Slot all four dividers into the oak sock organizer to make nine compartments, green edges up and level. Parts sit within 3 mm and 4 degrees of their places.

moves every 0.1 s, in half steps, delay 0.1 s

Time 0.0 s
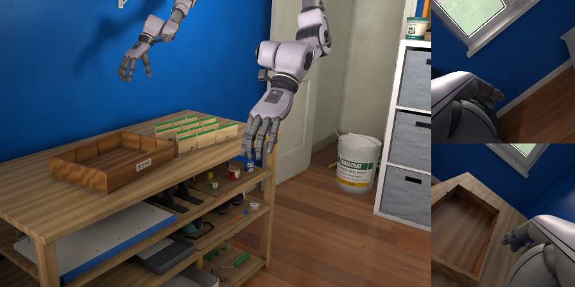C519 R423581681500600500439500421096t515488623i526605624m505606625r484606622l460602603e466504772 L530584491500600500561500579096t515512623i526395624m505394625r484394622l460398603e574534585

hold
R502500499 L499508513500496500500t500497501i500503501m500504500r500504500l501503501
R504500500 L497520536498490501500t500493501i499507501m500507500r501507500l501505503
R510500503 L495538564498482501500t500490501i499510501m500510500r501510500l502507504
R516500502 L492552589496474501500t500489500i499511500m500511500r501511500l501506503
R520500501 L492560602496470501500t500489500i499510500m500511500r501511500l501506503
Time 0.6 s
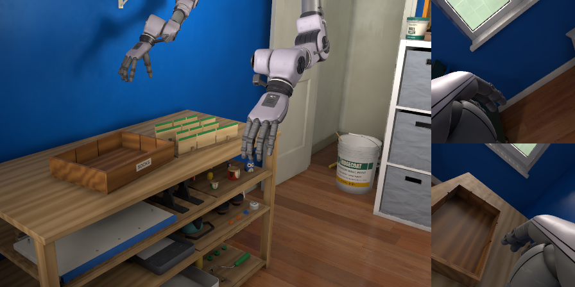C519 R425581681500600500439500421096t515488623i526605624m505606625r484606622l460602603e467505772 L529590501500600499552501585086t515504624i525404626m505402625r485402622l462404606e575539593

R523500499 L491564611496468501500t500489500i499510500m500511500r501511500l501506502
R525500499 L491564609494468502500t500489500i499510500m500511500r501511500l501507502
R525500499 L491564609494470502500t500489500i499511500m500511500r501511500l502509501
R522500502 L491562604496472501500t500489500i499511500m500512500r501511500l502510500
R520500501 L492556589497474499500t500490500i499511500m500512500r501511500l502510500
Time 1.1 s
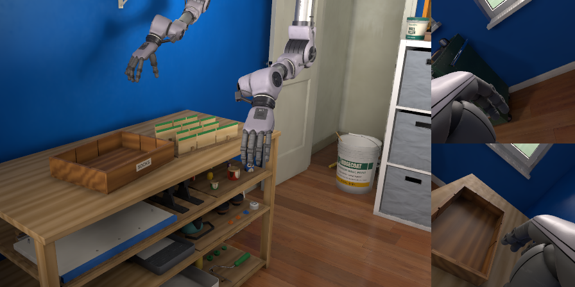C519 R431581681500600500439500421096t515488623i526605624m505606625r484606622l460602603e479509771 L526607531499600494525506597053t515487624i524420626m505419625r486419622l464416610e572547625

R516500498 L493550569497480499500t500490500i499511500m500512500r501511500l502510500
R513500499 L494544550498486501500t500491500i499511500m500511500r501511500l502510500
L498530527498492501500t500491500i499506500m500505500r500505500l502510500
L499512509t500498500r500505500l501504500
L500502500t501491498i499507498m500504499l501505500
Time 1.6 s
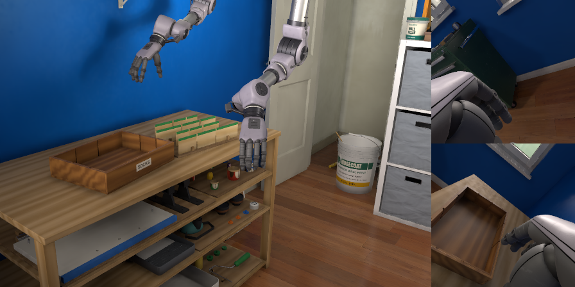C519 R434581681500600500439500421096t515488623i526605624m505606625r484606622l460602603e485511770 L525618545500600492511508599024t515473624i522434626m505434625r488434622l467432609e568547639

Lt500499500i500502500m500502500r500502500l500501500
Lt500499500i500501500m500501500r500501500l501503500
Lt500489497i500506498m500503499 B500500499
Lt499499500i500499500m500501500 B500501495
Lt500492498i500504499m500503499 B499502491
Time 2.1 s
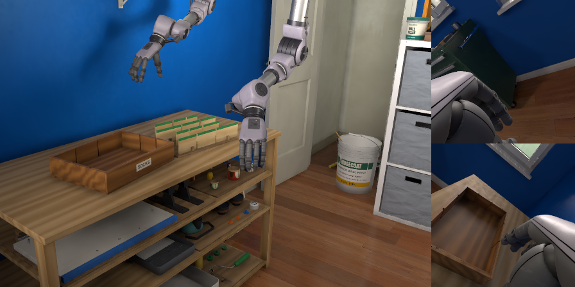C519 R434581682500600500439500421096t515488623i526605624m505606625r484606622l460602603e485510770 L524618545500600492511508599012t515466623i522440624m505437625r488436622l468435609e568547639

Lt500505502i500496501m500499501 B498504486
B498505481
B498505477
Lm500499500 B497506473
B496508469
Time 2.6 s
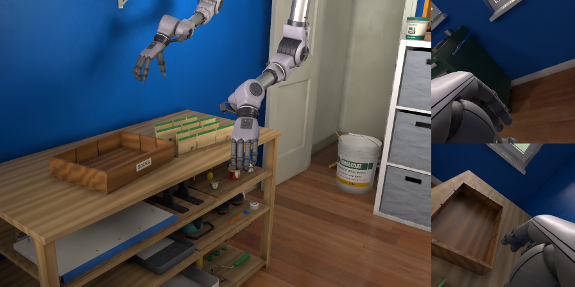C519 R438581688500600500434500425096t515488623i526605624m505606625r484606622l460602603e493510773 L518618546499600492518508598016t515469624i522437625m505437625r488436622l468435609e568547636

B496509464
B496510459
B496511456
B495511453
B495512448
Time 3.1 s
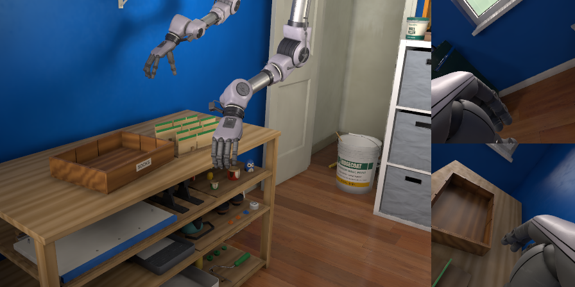C519 R446581701500600500423500436096t515488623i526605624m505606625r484606622l460602603e513510776 L505618548498600492532508594017t515469624i522437625m505437625r488436622l468435609e568547631

B495513445
B494515441
B494515438
B494516435
B494517433
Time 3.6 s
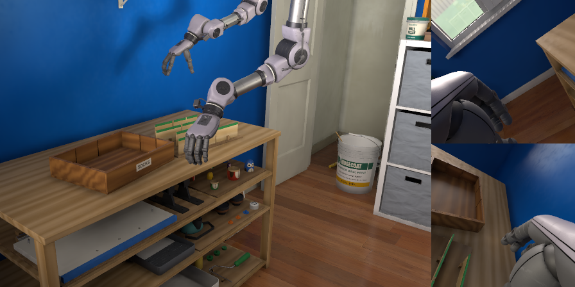C519 R463581717500600500411500455096t515488623i526605624m505606625r484606622l460602603e544510776 L485618555497600493553508585017t515469624i522437625m505437625r488436622l468435609e565547622

R501500499 B493518428
B493517427
B493518425
B493519423
B493520420
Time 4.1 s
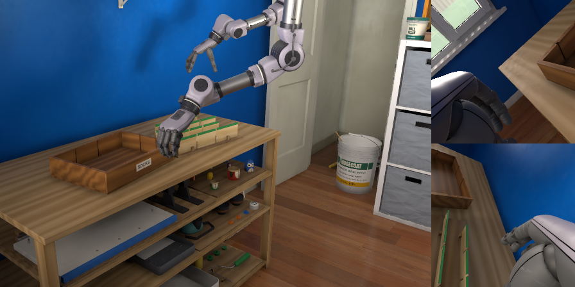C519 R488581732500600500402500481096t515488623i526605624m505606625r484606622l460602603e581510766 L464618570495600494574508567017t515469624i522437625m505437625r488436622l468435609e560547612

B493520419
B492520417
B492520417
B492521416
B492521415
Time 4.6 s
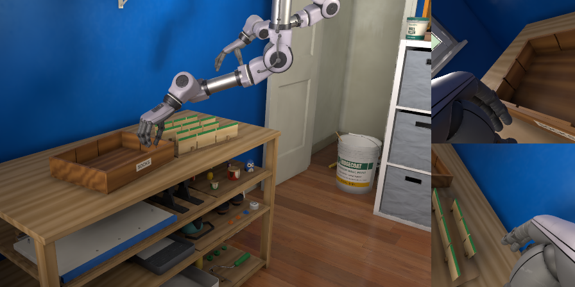C519 R520581739500600500401500513096t515488623i526605624m505606625r484606622l460602603e619510743 L447618593493600496591508540017t515469624i522437625m505437625r488436622l468435609e551547603

B492521415
B493521415
B493521416
B492521414
B492521414
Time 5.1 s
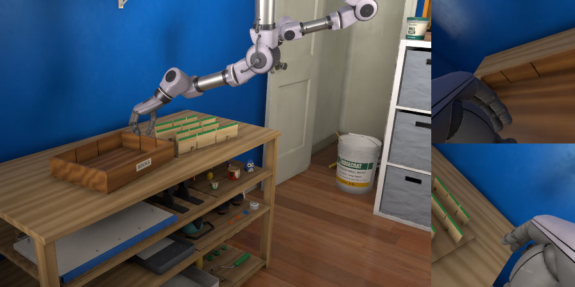C519 R553581736500600500410500545096t515488623i526605624m505606625r484606622l460602603e648510708 L437618622492600498599508508017t515469624i522437625m505437625r488436622l468435609e538547597

B492520417
B493520417
B493520419
B493520420
B492519423
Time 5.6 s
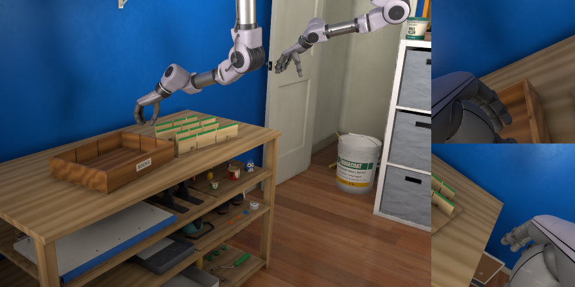C519 R583581723500600500429500571096t515488623i526605624m505606625r484606622l460602603e664510666 L437618651492600501597508476017t515469624i522437625m505437625r488436622l468435609e525547596

B493518426
B493518427
B494517430
B494516432
B494516435
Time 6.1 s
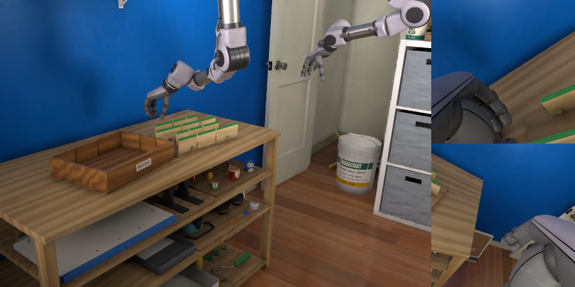C519 R605581704500600500452500588096t515488623i526605624m505606625r484606622l460602603e667510625 L444618676492600503586508450017t515469624i522437625m505437625r488436622l468435609e514547598

B494516437
B494515441
B494513445
B495512449
B495511452
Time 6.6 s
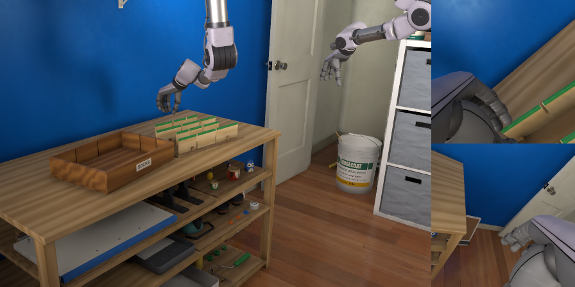C519 R618581684500600500473500596096t515488623i526605624m505606625r484606622l460602603e660510593 L455618693493600505573508432017t515469624i522437625m505437625r488436622l468435609e505547602

B496511456
B496510459
B496509464
B497507468
B497506473
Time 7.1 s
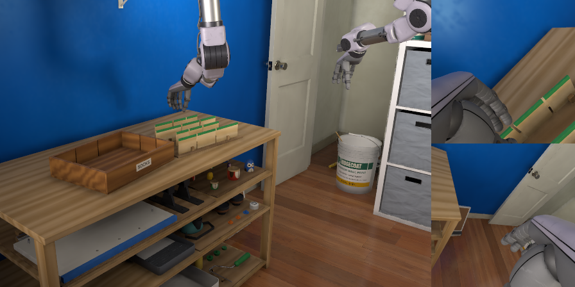C519 R625581669500600500489500599096t515488623i526605624m505606625r484606622l460602603e651510571 L465618704494600506561508421017t515469624i522437625m505437625r488436622l468435609e500547606

B497506476
B498505481
B499503486
B499502491
B499501495
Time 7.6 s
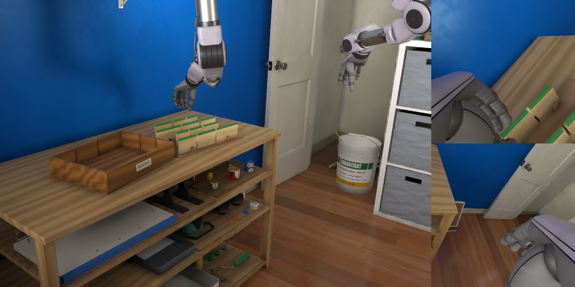C519 R627581662500600500496500600096t515488623i526605624m505606625r484606622l460602603e645511561 L471618709495600506555508417017t515469624i522437625m505437625r488436622l468435609e497547609

hold
hold
hold
hold
L500520494
L501540485500498500500
